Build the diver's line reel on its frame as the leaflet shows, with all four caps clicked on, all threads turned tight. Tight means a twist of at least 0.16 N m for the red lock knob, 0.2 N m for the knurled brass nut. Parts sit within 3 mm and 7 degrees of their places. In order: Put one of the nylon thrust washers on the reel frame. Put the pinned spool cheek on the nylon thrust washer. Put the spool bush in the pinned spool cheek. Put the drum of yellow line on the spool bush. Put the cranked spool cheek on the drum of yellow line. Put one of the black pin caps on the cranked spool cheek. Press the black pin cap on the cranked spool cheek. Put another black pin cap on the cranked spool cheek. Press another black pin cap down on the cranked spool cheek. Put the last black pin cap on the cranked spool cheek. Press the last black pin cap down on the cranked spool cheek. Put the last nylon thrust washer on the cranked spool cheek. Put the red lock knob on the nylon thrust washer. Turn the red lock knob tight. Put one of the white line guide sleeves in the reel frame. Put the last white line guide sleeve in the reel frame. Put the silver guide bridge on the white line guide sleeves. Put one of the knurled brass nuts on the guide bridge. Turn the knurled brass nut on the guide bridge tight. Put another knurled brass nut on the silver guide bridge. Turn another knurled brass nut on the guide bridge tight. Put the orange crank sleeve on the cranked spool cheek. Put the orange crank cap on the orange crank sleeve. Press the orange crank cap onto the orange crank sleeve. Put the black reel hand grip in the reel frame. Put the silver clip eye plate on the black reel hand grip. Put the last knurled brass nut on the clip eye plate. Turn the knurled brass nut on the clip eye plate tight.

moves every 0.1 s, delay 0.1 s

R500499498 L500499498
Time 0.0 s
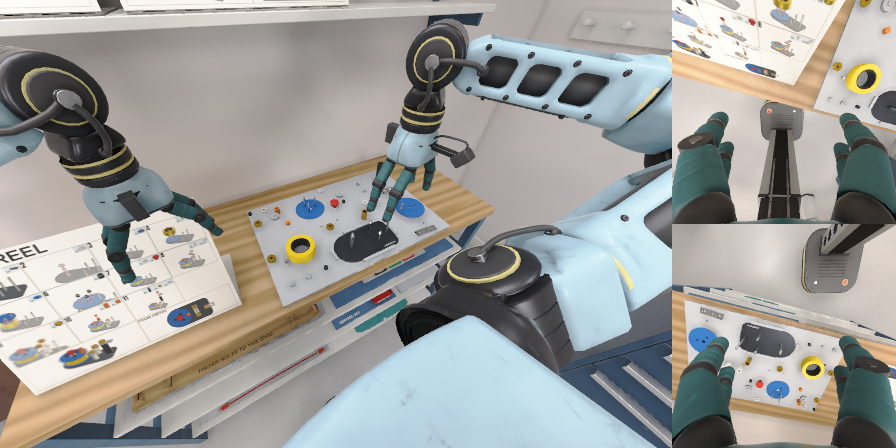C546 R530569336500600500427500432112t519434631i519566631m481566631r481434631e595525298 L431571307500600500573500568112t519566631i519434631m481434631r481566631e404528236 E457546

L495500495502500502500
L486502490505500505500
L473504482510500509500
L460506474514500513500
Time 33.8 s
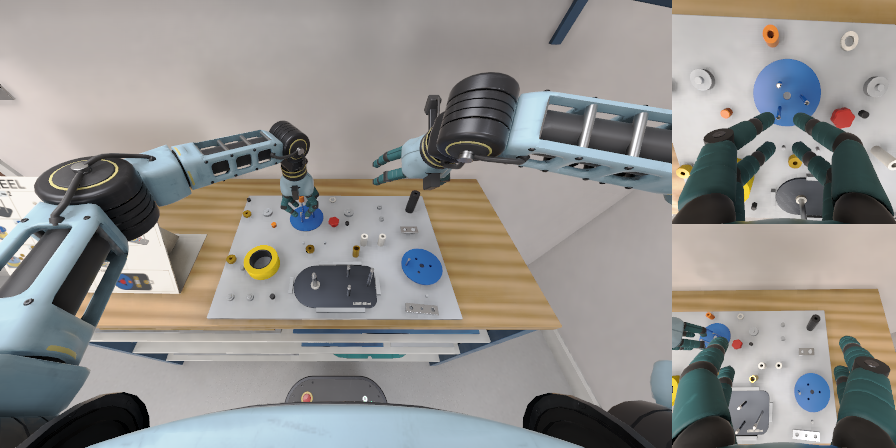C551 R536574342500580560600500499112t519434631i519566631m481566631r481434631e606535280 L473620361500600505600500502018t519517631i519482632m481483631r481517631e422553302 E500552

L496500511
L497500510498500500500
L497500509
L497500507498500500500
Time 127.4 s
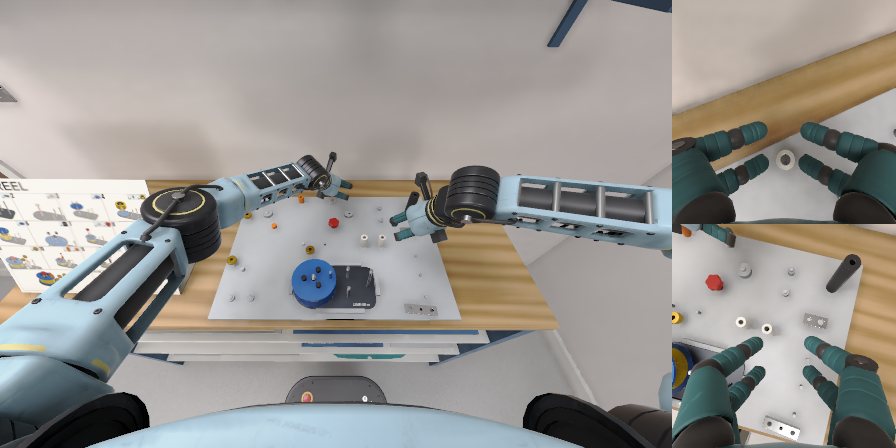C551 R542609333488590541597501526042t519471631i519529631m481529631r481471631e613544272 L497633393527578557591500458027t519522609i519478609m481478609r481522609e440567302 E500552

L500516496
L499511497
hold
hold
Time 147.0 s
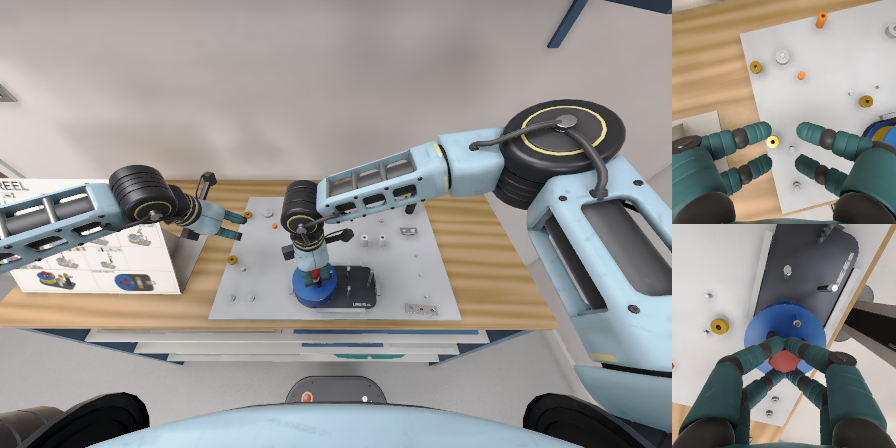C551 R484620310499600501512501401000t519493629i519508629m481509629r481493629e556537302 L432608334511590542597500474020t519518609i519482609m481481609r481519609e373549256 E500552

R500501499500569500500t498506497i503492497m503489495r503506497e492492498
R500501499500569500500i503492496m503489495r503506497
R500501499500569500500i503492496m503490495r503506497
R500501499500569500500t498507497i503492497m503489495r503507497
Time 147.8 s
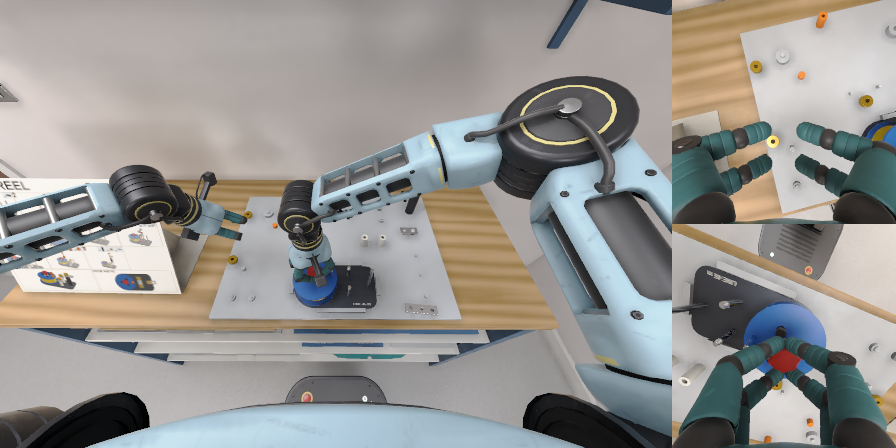C551 R485620310501600501406502467000t519493630i519508629m481509629r481493629e553532301 L432608334511590542597500474020t519518609i519482609m481481609r481519609e373549257 E500552

Rt498507497i503492497m503489495r503507497
Rt498506497i503493497m503490495r503506497
R501500500i503493497m503490495r503506497
Ri503493497m503490495r503506498
Ri503493497m503490495r503506498
R501500499i503493497m503490496r503506498
Rt499504498i502496498m502494497r502504498
Rt500501500i500499500m500499500r500501500
Rt500498500i500502500m500502500r500498500
Rt500496500i500504500m500504500r500496500
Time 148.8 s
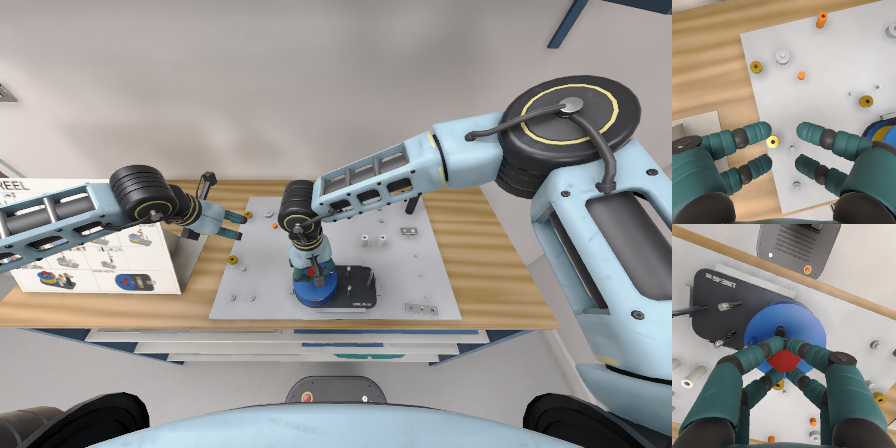C551 R485620310501600500405501467000t520493630i519509630m481510630r481492629e553532301 L432609334511590542597500474020t519518609i519482609m481481609r481519609e374549256 E500552

Rt499491500i500508500m500508500r500492500
Rt499489501i500510501m500510501r500489501
Rt499491501i500511501m500509501r500488501
Rt499496501i500506501m500503501r500494501
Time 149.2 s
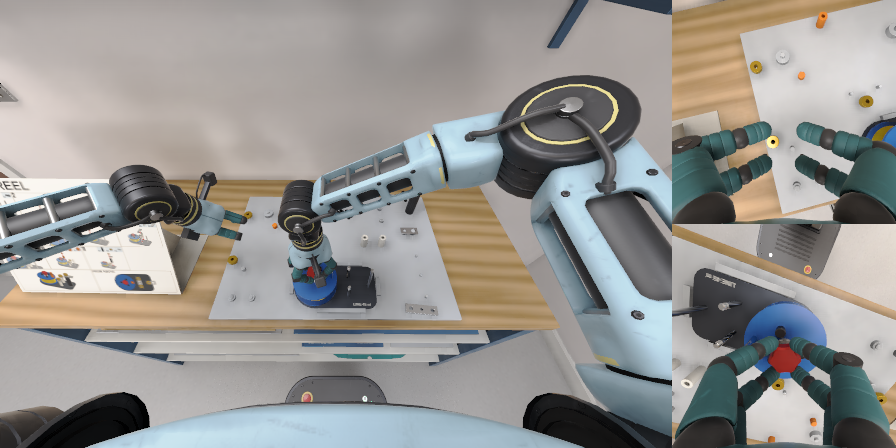C551 R485620310501600500405501467017t519483630i519517630m481518630r481484630e553532301 L432609334511590542597500474020t519518609i519482609m481481609r481519609e373549256 E500552

R501499499500491500500i500501501m500500501r500498501
R500500499500469500500r500501501
R500500499500448500500
R500501499500436501500
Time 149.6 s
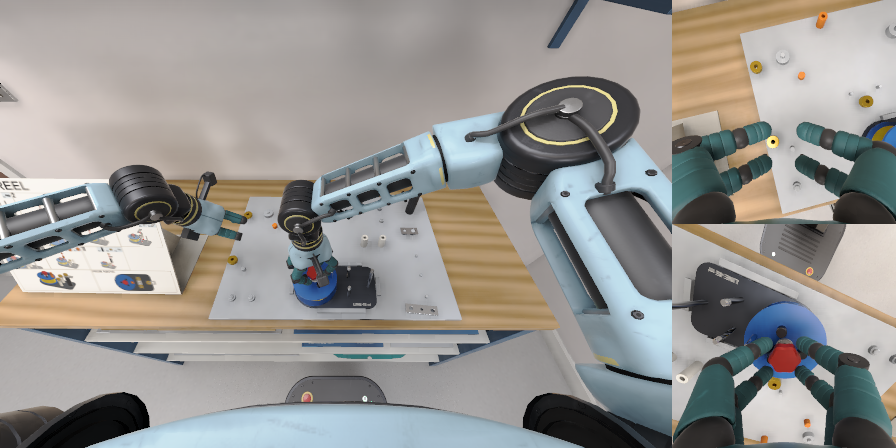C551 R485620310501600501415501448023t518481631i519520631m481519631r481480631e553533301 L432608334511590542597500474020t519518609i519482609m481481609r481519609e374549256 E500552

R501500499500433501500
R501500498500432501500
R501500498500431500500
R501500498500431500500
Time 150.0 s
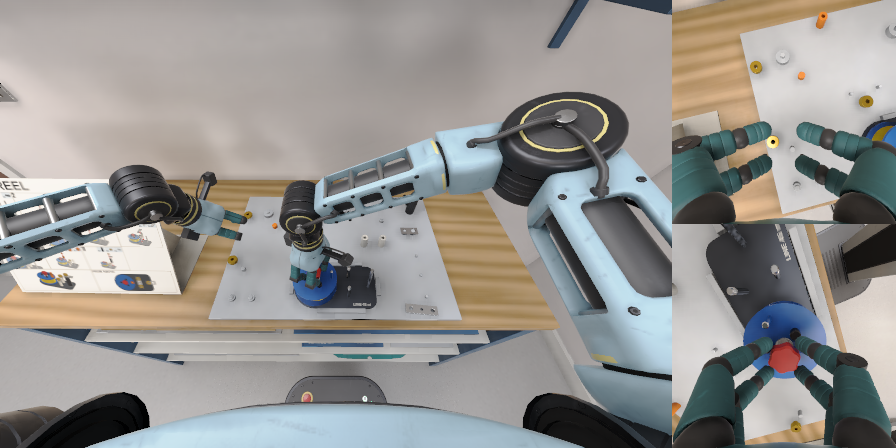C551 R485620310500600501470501405022t518481631i519519631m481519631r481481631e555536302 L432609334511590542597500474020t519518609i519482609m481481609r481519609e373549256 E500552

R501499498500431500500
R501499499500432501500
R501500498500432501500
R501500498500432501500e501506501
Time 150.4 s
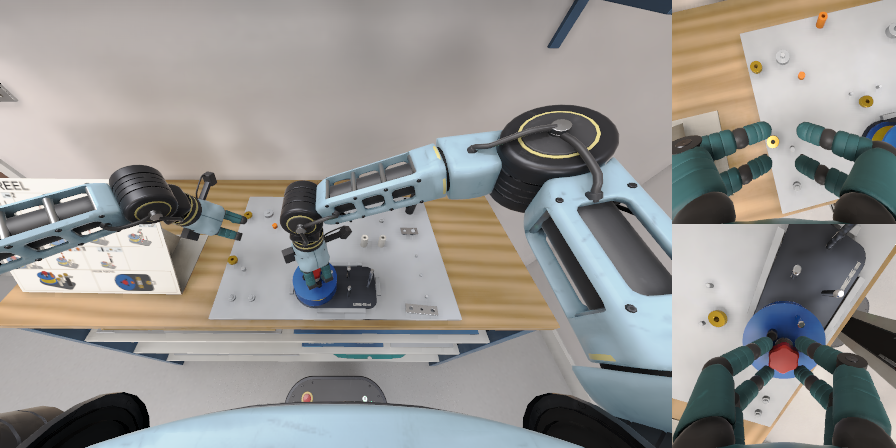C551 R485620310499600500553500415022t518481631i519519631m481519631r481481631e557539303 L432609334511590542597500474020t519518609i519482609m481481609r481519609e374549256 E500552

R501500498500431500500
R501499499500431500500
R502499499500431501500
R502499499500432501500
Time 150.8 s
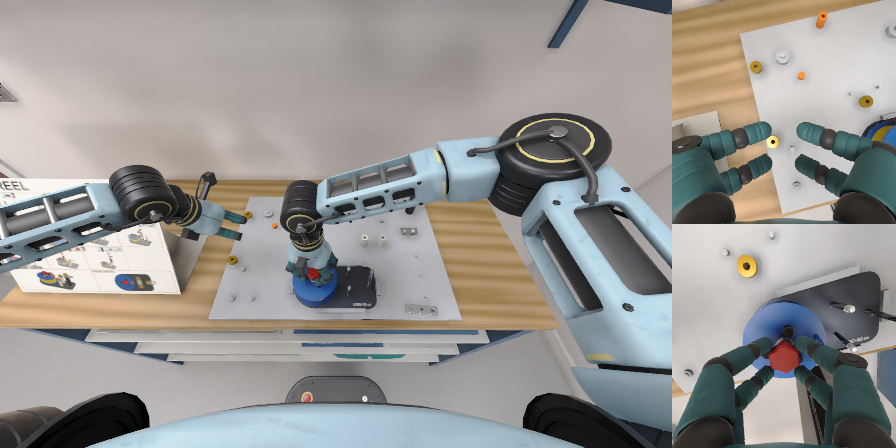C551 R484620309500600499599500483022t518481631i519519631m481519631r481481631e557541303 L432608334511590542597500474020t519518609i519482609m481481609r481519609e373549256 E500552

R502500499500432501500
R502500499500432500500
R501500499500431501500e499501500
R501500499500431500500
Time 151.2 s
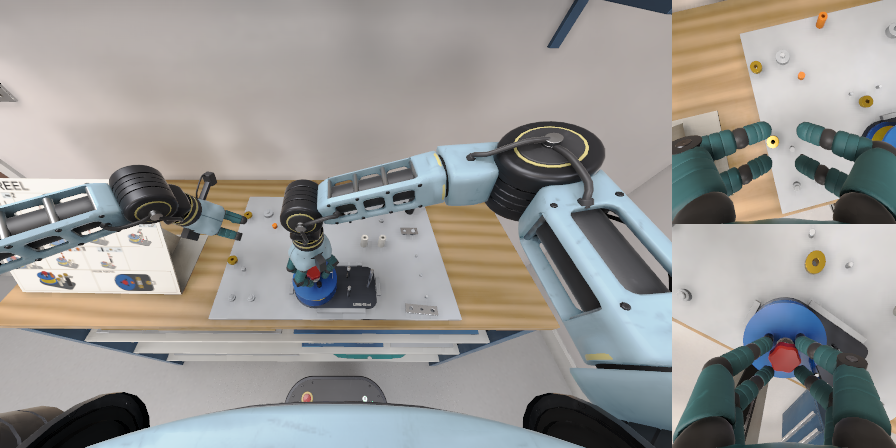C551 R485620309500600498578501563022t518481631i519519631m481519631r481481631e558543303 L432608334511590542597500474020t519518609i519482609m481481609r481519609e373549256 E500552

R502499500500431500500
R502499500500432500500
R501499500500432501500t500505500i500495500m500495500r500505500
R500498499500432501500
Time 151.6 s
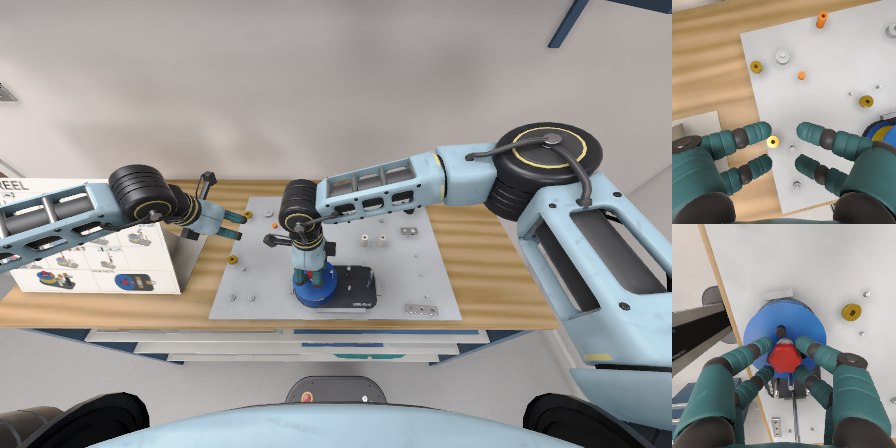C551 R485620310501600499493501600022t518481631i519519631m481519631r481481631e558544303 L432608334511590542597500474020t519518609i519482609m481481609r481519609e374549256 E500552

R500496499500440501500t500505500i500495500m500495500r500505500
R500496499500462501500t500505500i500495500m500495500r500505500
R501498499500483501500t500502499i500496498m500496498r500504498
Rt500506498i500490496m500490496r500511496
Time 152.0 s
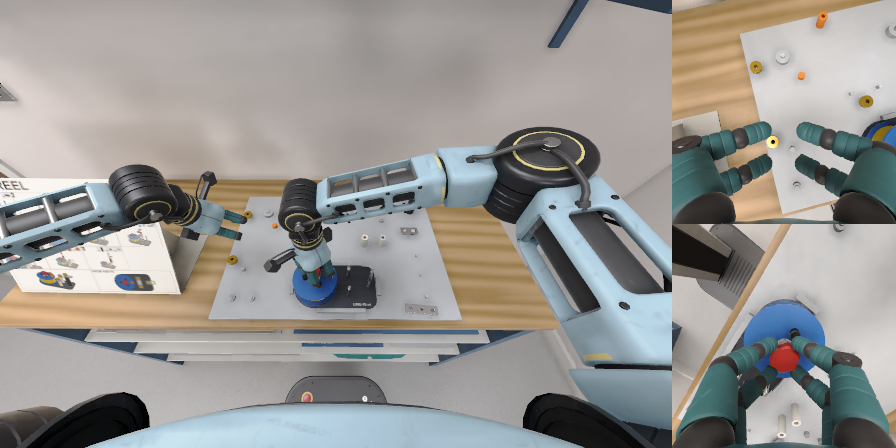C551 R485619310501600500437501577012t518487631i519515631m481514631r481485632e558545303 L432608334511590542597500474020t519518609i519482609m481481609r481519609e373549256 E500552

Rt500506497i500489495m500488495r500513495
Rr500511496
Rt500505498i500492497r500508497
hold
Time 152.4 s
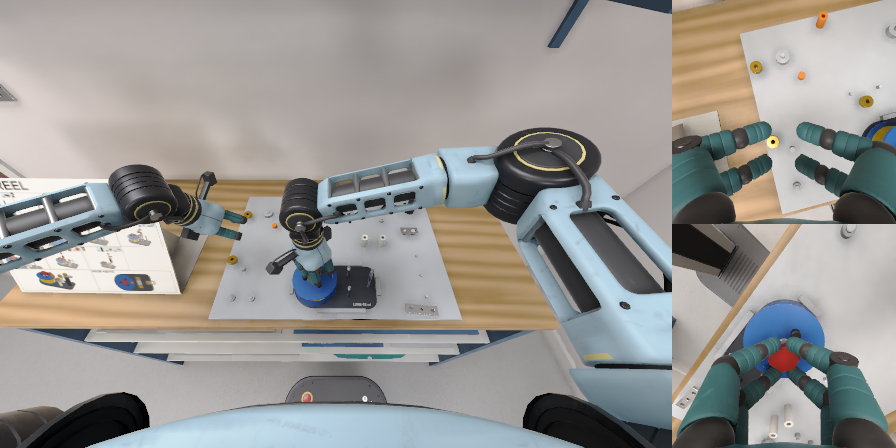C551 R485619310500600499434501575004t518490630i519510629m481510630r481490630e559545303 L432608334511590542597500474020t519518609i519482609m481481609r481519609e373549256 E500552

R501499499500509500500i500493498
R501499499500532500500
R501499499500555500500
R501499499501568500500t500506498i500492497m500490496r500509497e496495500
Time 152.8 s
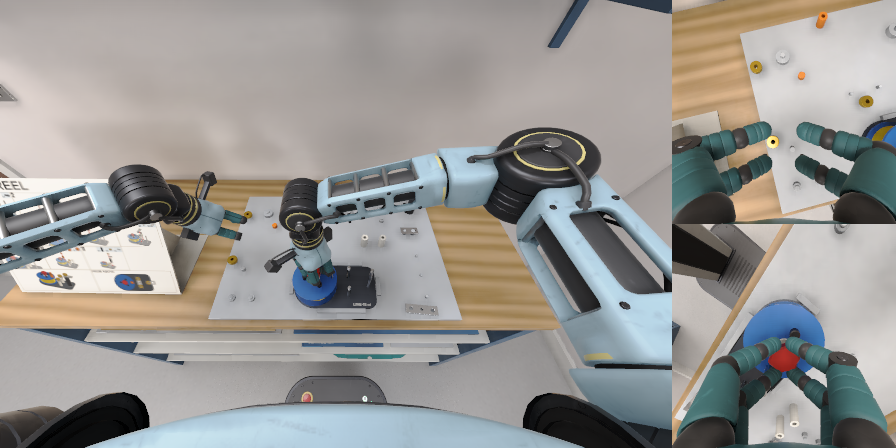C551 R485619310500600499444501583003t518490630i519509630m481510630r481490630e559545303 L432608334511590542597500474020t519518609i519482609m481481609r481519609e373549256 E500552

R501499498501571499500t500507497i500491496m500488495r500510495
R501499498501572500500t500508497i500489495m500487494r500512495
R501499499500572500500m500486494
R501499499500573500500i500488495r500512495
